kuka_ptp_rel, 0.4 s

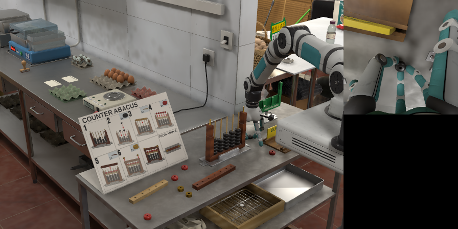R joints 21 78 60 0 41 -71, 666 -234 15, 0 0 -100, 65 76 0, 25, tips 0 -20 147, 112 -36 130, 12 17 147, -12 17 147, -113 -37 129. Torso joints 866. Base. Camera -635 1212 987, 73 -55 -41, -61 -79 0

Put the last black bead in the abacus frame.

PTP_REL {A1 0.00, A2 -0.76, A3 0.64, A4 -0.01, A5 0.15, A6 0.50}
GRIP(8.0)
SET_thumb({thumb_x 0.0, thumb_y 7.8, thumb_z -5.0})
SET_index({index_x -8.2, index_y 3.1, index_z 6.8})
SET_middle({middle_x -4.1, middle_y -5.9, middle_z -3.9})
SET_ring({ring_x 3.9, ring_y -4.8, ring_z -3.7})
SET_little({little_x 7.0, little_y 2.7, little_z 6.9})
